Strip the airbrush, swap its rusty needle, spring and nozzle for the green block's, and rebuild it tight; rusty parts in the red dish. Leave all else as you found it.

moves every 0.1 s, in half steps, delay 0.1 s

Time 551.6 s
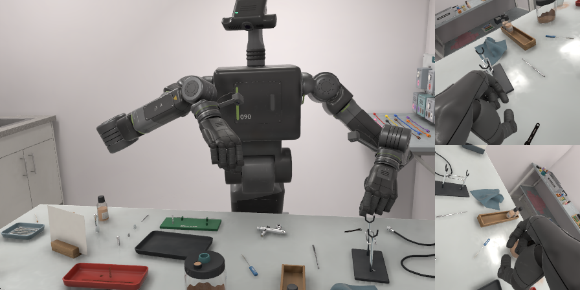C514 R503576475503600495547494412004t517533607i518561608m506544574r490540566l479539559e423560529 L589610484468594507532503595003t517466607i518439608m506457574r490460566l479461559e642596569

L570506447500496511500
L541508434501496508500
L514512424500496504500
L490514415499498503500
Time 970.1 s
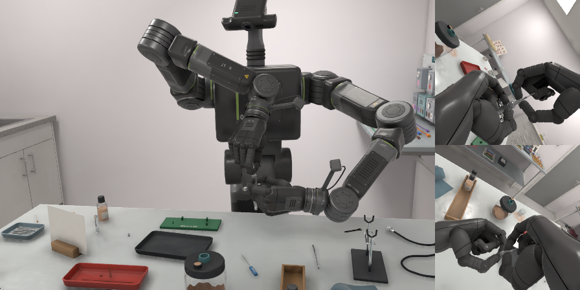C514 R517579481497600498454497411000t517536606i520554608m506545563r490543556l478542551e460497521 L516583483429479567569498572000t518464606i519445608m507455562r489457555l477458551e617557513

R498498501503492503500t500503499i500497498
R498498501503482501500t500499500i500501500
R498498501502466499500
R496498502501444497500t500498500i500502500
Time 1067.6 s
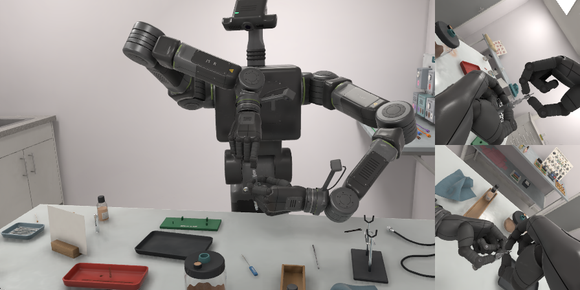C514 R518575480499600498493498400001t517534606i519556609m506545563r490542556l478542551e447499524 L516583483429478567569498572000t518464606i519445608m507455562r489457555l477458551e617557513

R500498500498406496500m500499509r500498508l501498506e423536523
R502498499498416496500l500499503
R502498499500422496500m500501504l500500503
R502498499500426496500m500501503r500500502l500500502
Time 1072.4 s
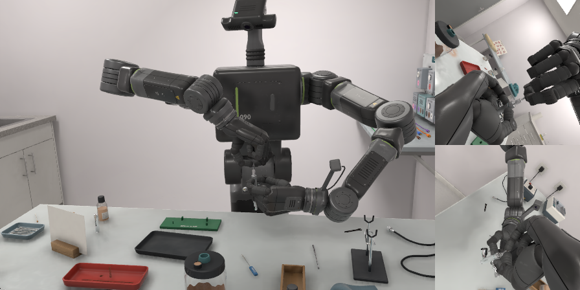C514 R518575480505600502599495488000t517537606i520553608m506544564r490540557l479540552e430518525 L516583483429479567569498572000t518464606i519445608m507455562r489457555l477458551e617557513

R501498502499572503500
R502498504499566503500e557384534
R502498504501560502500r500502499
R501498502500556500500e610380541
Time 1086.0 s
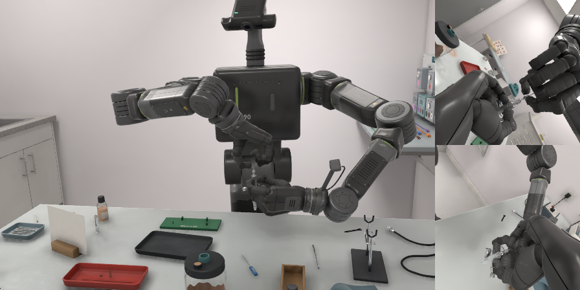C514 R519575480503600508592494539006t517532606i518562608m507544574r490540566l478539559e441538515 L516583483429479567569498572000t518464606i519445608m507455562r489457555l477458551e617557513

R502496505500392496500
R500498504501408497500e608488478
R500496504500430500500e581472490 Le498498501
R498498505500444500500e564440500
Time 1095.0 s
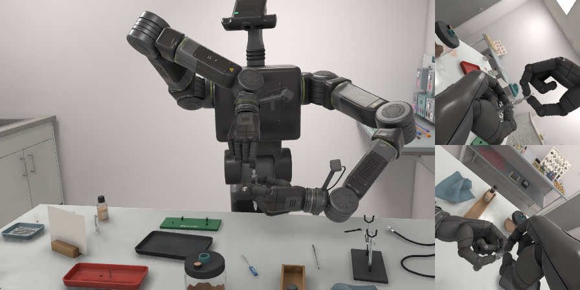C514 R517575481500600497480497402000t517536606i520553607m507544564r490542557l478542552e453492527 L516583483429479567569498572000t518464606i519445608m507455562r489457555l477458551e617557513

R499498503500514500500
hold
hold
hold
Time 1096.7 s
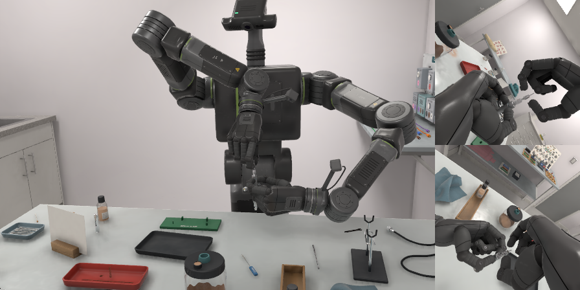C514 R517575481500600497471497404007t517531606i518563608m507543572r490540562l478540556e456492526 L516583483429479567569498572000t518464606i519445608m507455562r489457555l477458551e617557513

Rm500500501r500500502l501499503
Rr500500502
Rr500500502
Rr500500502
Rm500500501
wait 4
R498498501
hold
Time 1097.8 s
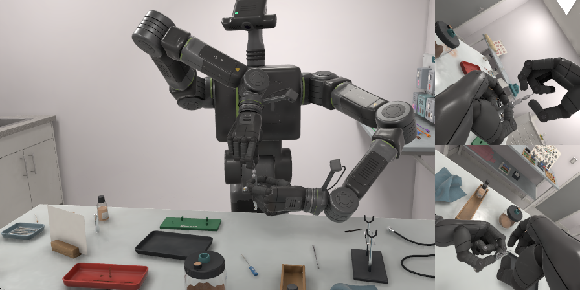C514 R517575481500600497471497404007t517531606i518563608m507543574r490540566l479539559e456492526 L516583483429479567569498572000t518464606i519445608m507455562r489457555l477458551e617557513

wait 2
R499498503500498500500t500501500i500499500
R499498503501494502500t501503499i501497499m500500498r500500499l500500499
R501498502500482500500t500501500i500499500m500501500r500499500l501500500
R501498502500466500500r500500501
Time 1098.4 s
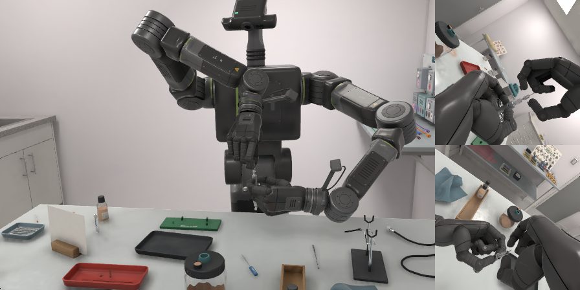C514 R517575481500600497473497404006t517532606i518562607m507543574r490540566l479539559e456492526 L516583483429479567569498572000t518464606i519445608m507455562r489457555l477458551e617557513

R499498503499444498500r500500501l500500501e442510512
R498498501498426496500
R498498501498424496500
R498498501499432498500e438526514
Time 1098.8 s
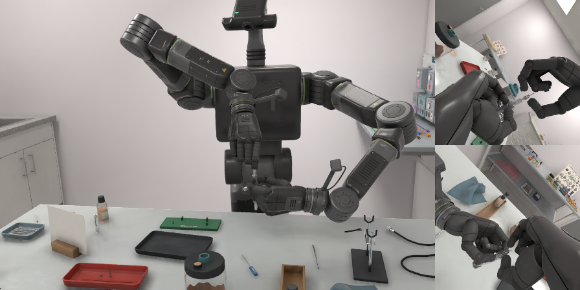C514 R518575480501600497509497400006t517532606i518562608m507544574r490540566l479539560e445494528 L516583483429479567569498572000t518464606i519445608m507455562r489457555l477458551e617557513

R500498500499436498500
R503498501499436498500
R503498501498438496500e466526506
R503498501498444496500
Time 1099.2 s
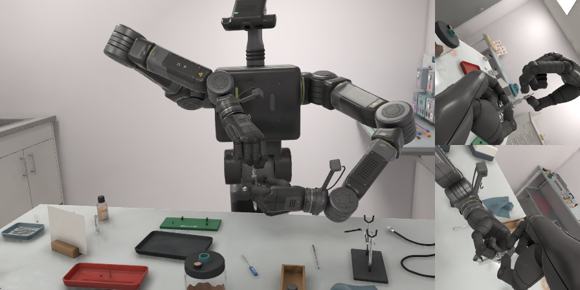C514 R518575480504600498554496416006t517532606i518562608m507544574r490540566l478539560e434500531 L516583483429479567569498572000t518464606i519445608m507455562r489457555l477458551e617557513

R500498500499466498500
hold
hold
hold
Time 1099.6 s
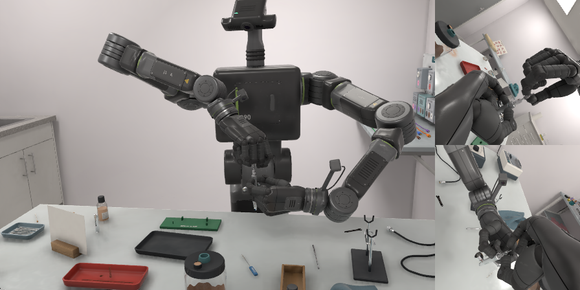C514 R518575480506600499574495433006t517532606i518562608m507544574r490540566l478539560e430504531 L516583483429479567569498572000t518464606i519445608m507455562r489457555l477458551e617557513

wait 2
R500498504t500505500i500495500
R500498504497502499500
R500498504497506499500
R500498504500510500500i500495500
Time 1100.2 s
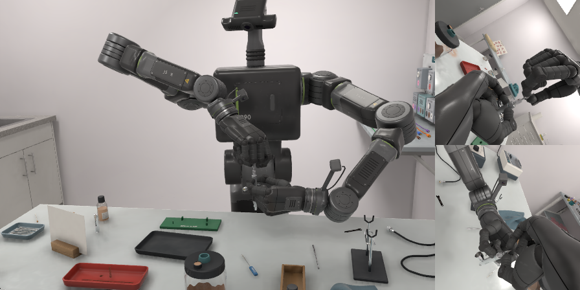C514 R518575480506600498574494433001t517535606i518559608m507544574r490540566l478539560e430504531 L516583483429479567569498572000t518464606i519445608m507455562r489457555l477458551e617557513

R500498504501522502500i500495500
R499498503501534502500t500501500i500495500
R499498503501544502500t500502500i500500499e529468500
R500498504501554502500t500500499i500498498r500500499
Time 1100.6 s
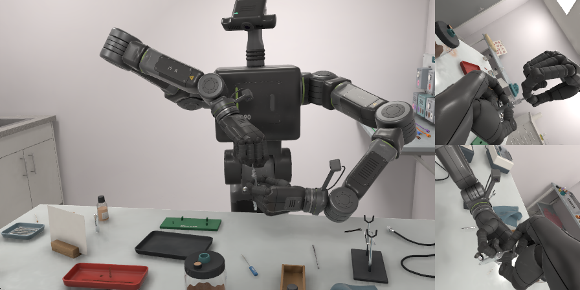C514 R518575480506600498563495422000t517537606i519554608m507544574r490540566l478539560e433500532 L516583483429479567569498572000t518464606i519445608m507455562r489457555l477458551e617557513

R500498504500558500500t501502498i501496498m500500498r500500497l501500498
R501496502500558500500t501504497i501494497m500500497
R499498503501558502500m500500497r500500497l501500497e552478488
R500498504501558502500t501506497i501494497m500500497r500500497l501500497
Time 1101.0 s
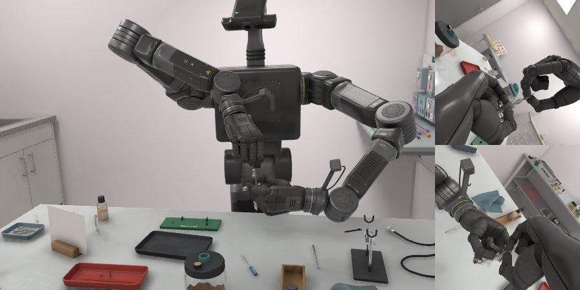C514 R517575480504600496529495404000t517537606i519553608m507544572r490540564l479539558e440496530 L516583483429479567569498572000t518464606i519445608m507455562r489457555l477458551e617557513

R500498504501558502500m500500497r500500497
R500498504501556502500m500500497r500500497l500500498
R500498504501546502500m500500497r500500497l500500498e553486492
R500498504503536501500t502504498i501496498m500500497l500500498
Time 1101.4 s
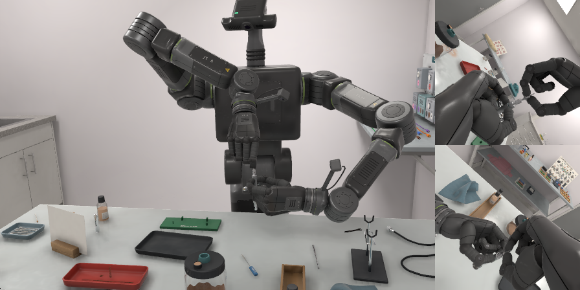C514 R517575481501600496488496401000t517537606i519553608m507544569r490540561l479539555e451492528 L516583483429479567569498572000t518464606i519445608m507455562r489457555l477458551e617557513

R499498503500520500500t501502499i500498499m500500497r500501498l500501498
R499498503500508500500l500501499
Rm499500500r499502500l500501500
hold
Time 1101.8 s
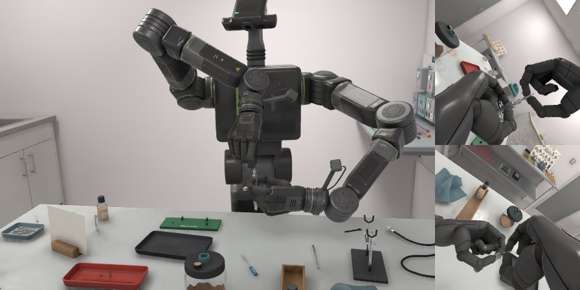C514 R517575481500600496471496404000t517537606i519553608m507544565r490540558l479540553e457490527 L516583483429479567569498572000t518464606i519445608m507455562r489457555l477458551e617557513

hold
Rt501501500i500499500
Rt500499500i500499500m501500499r501499500
Ri500501500
Rt500498500i500502500
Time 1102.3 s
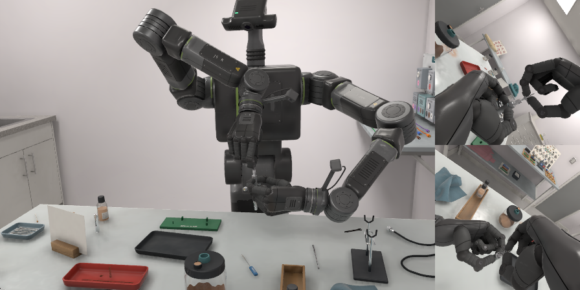C514 R517575481500600497471497404000t517536606i519553608m506544566r490541559l478540553e457490527 L516583483429479567569498572000t518464606i519445608m507455562r489457555l477458551e617557513

Rt500498500i500503500
Rt500497500i500503500
Rt500495500i499508499m499499504r499500502l500500502
Rt501497500m499500506r500499503l501498503
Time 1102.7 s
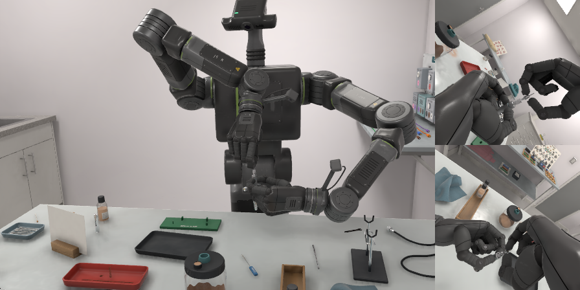C514 R517575481500600497471497404001t517534606i519556608m507544565r491541559l479540553e457490527 L516583483429479567569498572000t518464606i519445608m507455562r489457555l477458551e617557513

Ri499505500m499500506r500498503
Rm500500505r500499503l501499503
Rl500500502
Rm500500502r500500502
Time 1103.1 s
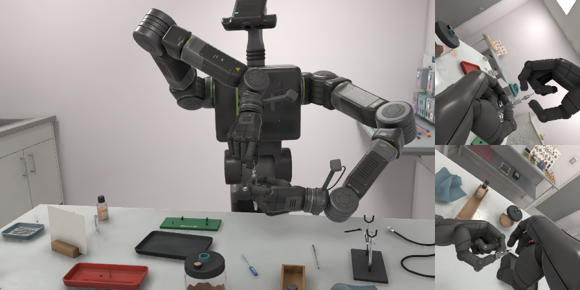C514 R517575481500600497471497404007t518531606i518563608m506543572r491539563l479539557e457490527 L516583483429479567569498572000t518464606i519445608m507455562r489457555l477458551e617557513

Rm500500502r500500502l500500502
hold
Rr500501501
Rr500501501
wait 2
R499492503t500498501i500501500
R497484503
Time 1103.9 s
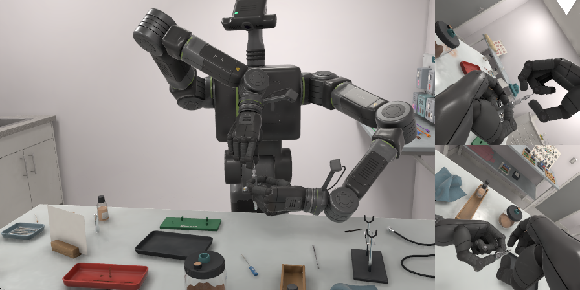C514 R517575481500600497471497404007t518531606i518563608m506543574r491540566l479539559e457490527 L516583483429479567569498572000t518464606i519445608m507455562r489457555l477458551e617557513

R485474506500494500500
R469472509500488500500
R439478516500476500500
R414488523500466500500e387506550
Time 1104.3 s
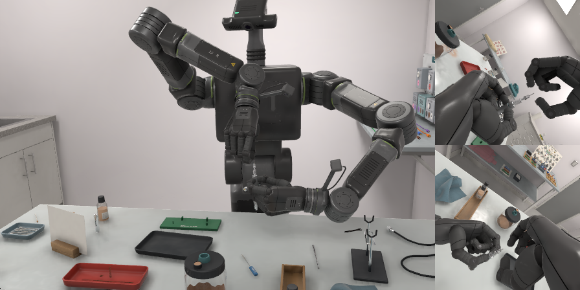C514 R514571482500600497475497403009t518529607i518564608m506543574r491540566l479539559e452489530 L516583483429479567569498572000t518464606i519445608m507455562r489457555l477458551e617557513

R392498528500460500500e358532565
R384506529498456501500e339566576
R382514530498454501500e341594590
R385516531499454498500e354620604
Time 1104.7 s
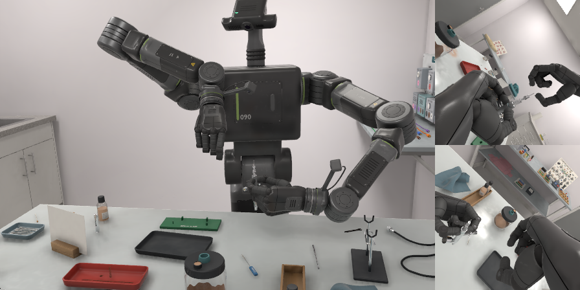C514 R494571487501600496502496400009t518529607i518564608m506543574r491540566l479539559e424496542 L516583483429479567569498572000t518464606i519445608m507455562r489457555l477458551e617557513

R383522532500454500500e374632617
R382526530498454501500e406630623
R384530529498456501500
R384534529498454501500
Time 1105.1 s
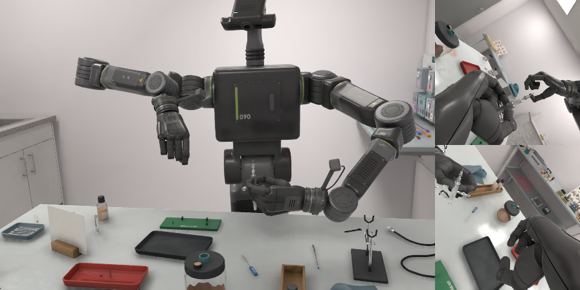C514 R470575493503600496534495406009t518529607i518564608m506543574r491540566l479539559e398521566 L516583483429479567569498572000t518464606i519445608m507455562r489457555l477458551e617557513

R384540529499454503500
R386544529499454503500
R384550529498452501500
R386554529498452501500
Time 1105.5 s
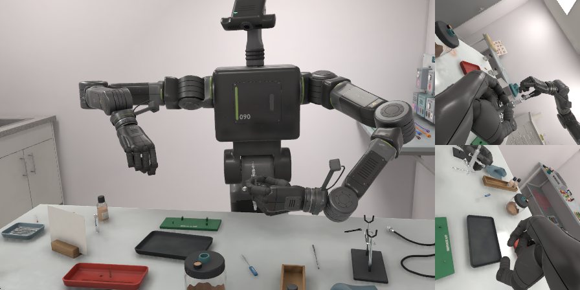C514 R445584498504600496562495422009t518529607i518564608m506543574r491540566l479539559e392538587 L516583483429479567569498572000t518464606i519445608m507455562r489457555l477458551e617557513

R386560529498452501500
R390564529498454501500
R402566526498458501500
R418564521499464503500
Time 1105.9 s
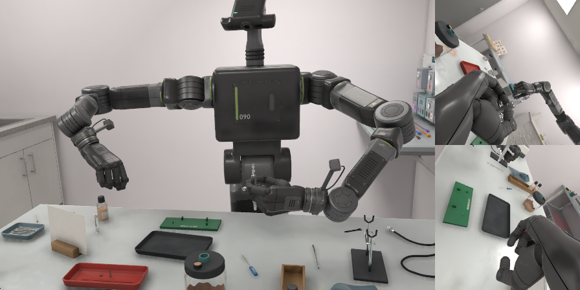C514 R421597504506600497584493446009t518529607i518564608m506543574r491540566l479539559e392542592 L516583483429479567569498572000t518464606i519445608m507455562r489457555l477458551e617557513

R445556514499476503500
R471544508499488503500
R491530504
R499518503501498502500
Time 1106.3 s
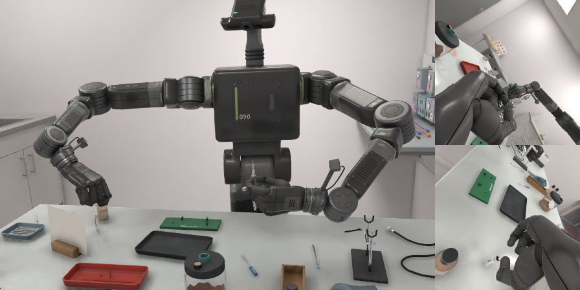C514 R408609507506600497592493462009t518529607i518564608m506543574r491540566l479539559e392540587 L516583483429479567569498572000t518464606i519445608m507455562r489457555l477458551e617557513

hold
hold
hold
hold
hold
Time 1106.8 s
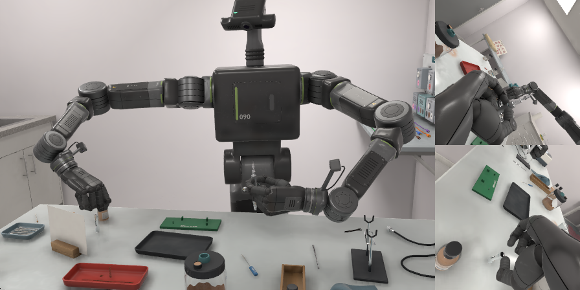C514 R408612507505600498593494463009t518529607i518564608m506543574r491540566l479539559e392540586 L516583483429479567569498572000t518464606i519445608m507455562r489457555l477458551e617557513

R505496502
hold
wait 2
R502500504
R502502504
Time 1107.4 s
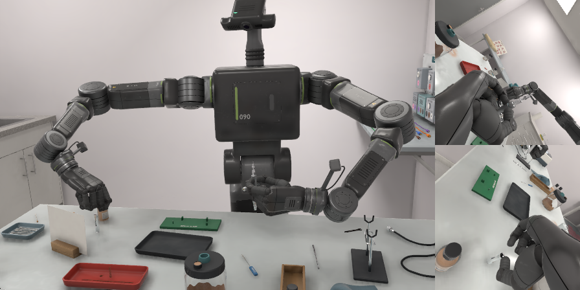C514 R408611507505600498593494463009t518529607i518564608m506543574r491540566l479539559e392540586 L516583483429479567569498572000t518464606i519445608m507455562r489457555l477458551e617557513

R499508503
R499512503
R501514502
R503514501
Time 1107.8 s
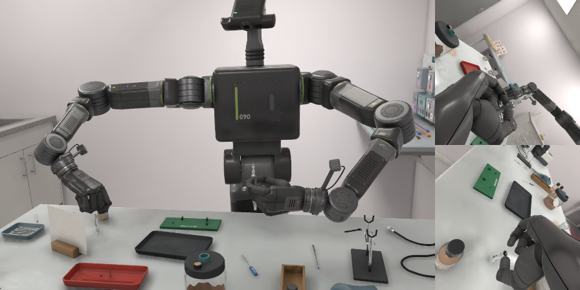C514 R408614508505600498593494463009t518529607i518564608m506543574r491540566l479539559e392540585 L516583483429479567569498572000t518464606i519445608m507455562r489457555l477458551e617557513

R503514501
R501514502
R502510504
R503504503
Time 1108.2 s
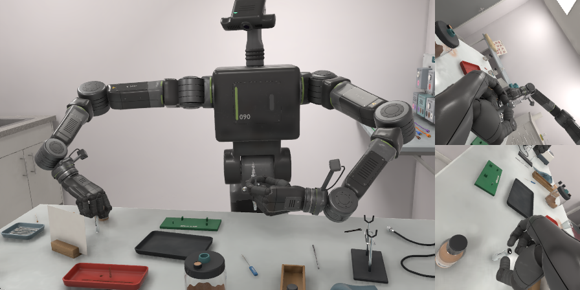C514 R408617507505600498593494463009t518529607i518564608m506543574r491540566l479539559e392540584 L516583483429479567569498572000t518464606i519445608m507455562r489457555l477458551e617557513

R503500501
hold
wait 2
Rt500505500i501495500
hold
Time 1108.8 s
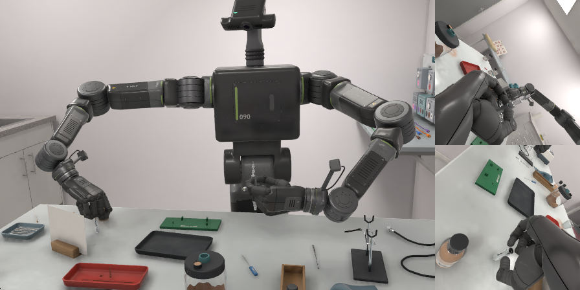C514 R408618507505600498593494463009t518529607i518564608m506543574r491540566l479539559e392540583 L516583483429479567569498572000t518464606i519445608m507455562r489457555l477458551e617557513

Ri500495500
Ri500495500
Rt500501500i500495500
Ri500497500
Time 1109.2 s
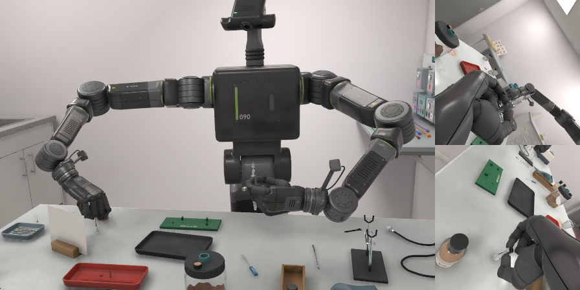C514 R408618507505600498593494463002t518534607i518559608m506543574r491540566l479539559e392540583 L516583483429479567569498572000t518464606i519445608m507455562r489457555l477458551e617557513

Rt500500498i500498498m500500499
Rt500501498m500500497r500500497l500501498
Rt501503498i501496498l501500497
Rm500500497
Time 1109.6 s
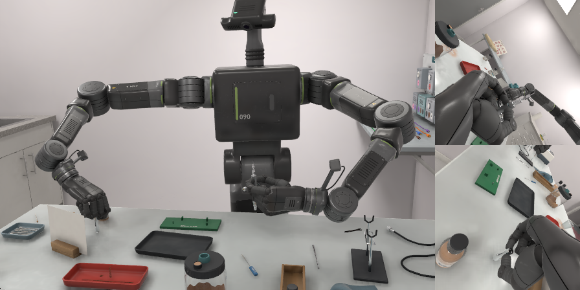C514 R408618507505600498593494463002t517533606i519556608m506543573r491540565l479539559e392540583 L516583483429479567569498572000t518464606i519445608m507455562r489457555l477458551e617557513

Rt500503499m500500497r500500497l500500498
Rm500500497l500500498
Rm500500497l500501498
Rm500500497r499501498
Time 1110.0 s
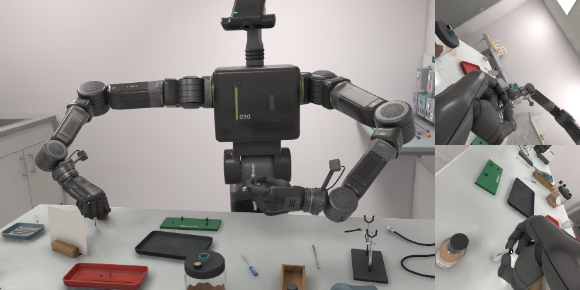C514 R408618507505600498593494463001t518534606i519556608m506543569r491540561l479539556e392540583 L516583483429479567569498572000t518464606i519445608m507455562r489457555l477458551e617557513

hold
Rm500501499l500501499
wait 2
R503490503
R507480501
R519458498500502500500
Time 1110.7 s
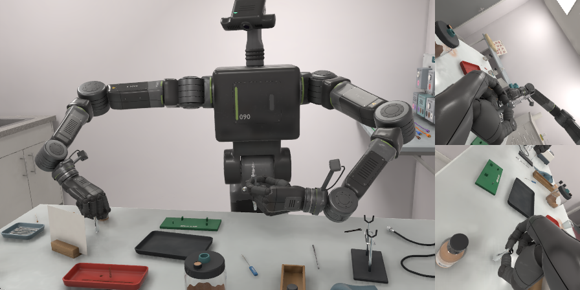C514 R408618507505600498593494463001t518534606i519556608m506544566r490541559l479541554e392540583 L516583483429479567569498572000t518464606i519445608m507455562r489457555l477458551e617557513

R534438494500506500500
R560418487500510500500
R580406482500512500500
R594402480500514500500
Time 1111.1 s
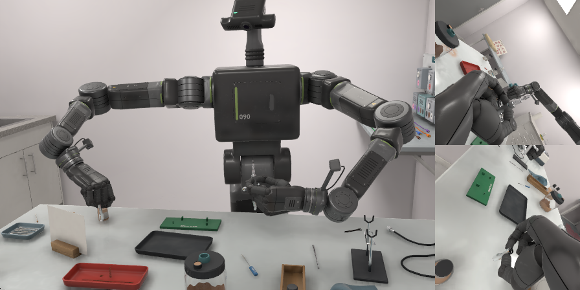C514 R414607506505600498591494460001t518534606i519556608m506544566r490541559l479541554e392540588 L516583483429479567569498572000t518464606i519445608m507455562r489457555l477458551e617557513

R598408479500516500500
R599414476502516499500
R599420476502516499500
R599424476502516499500
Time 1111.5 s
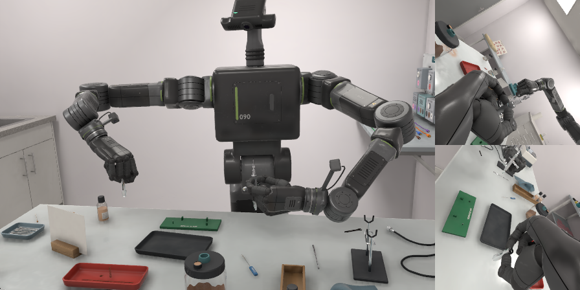C514 R434587501505600497587495450001t518534606i519556608m506544566r490541559l479541554e392538586 L516583483429479567569498572000t518464606i519445608m507455562r489457555l477458551e617557513

R600430478500516500500
R602434479500516500500
R600440480501516497500
R601446477501516497500
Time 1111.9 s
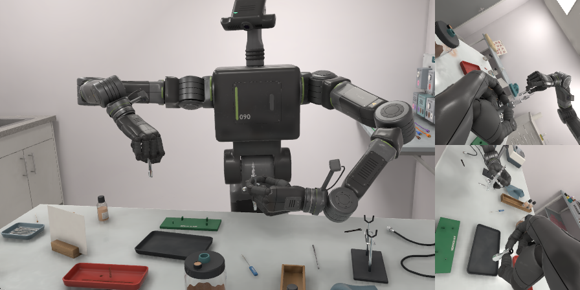C514 R454573496504600497580495441001t518534606i519556608m506544566r490541559l479541554e394532576 L516583483429479567569498572000t518464606i519445608m507455562r489457555l477458551e617557513

R601452477500516500500 Lt504481489
R600458478500516500500e535444430
R600462478500516500500
R598466479500516500500
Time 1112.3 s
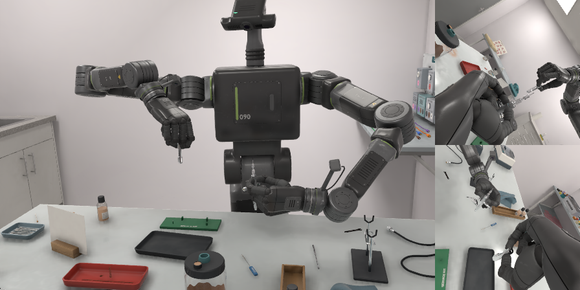C514 R475563490504600498573496432001t518534606i519556608m506544566r490541559l479541554e399522561 L516583483429479567569498572000t519464606i519445608m507455562r489457555l477458551e617557513

R600472478500516500500
R598478479501516497500e564446432
R600482478501516497500
R598486479500516500500
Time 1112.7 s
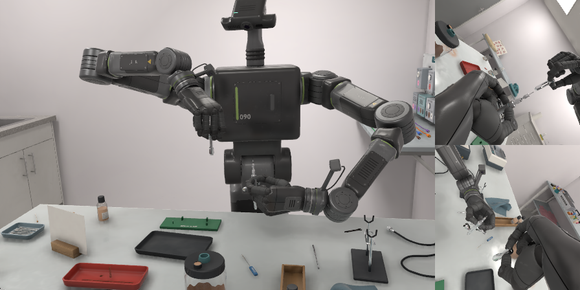C514 R495558485504600498565496424001t518534606i519556608m506544566r490541559l479541554e411511547 L516583483429479567569498572000t519464606i519445608m507455562r489457555l477458551e617557513

R593492478500516500500
R576498484500514500500
R556504488499510498500e552480470
R533508494
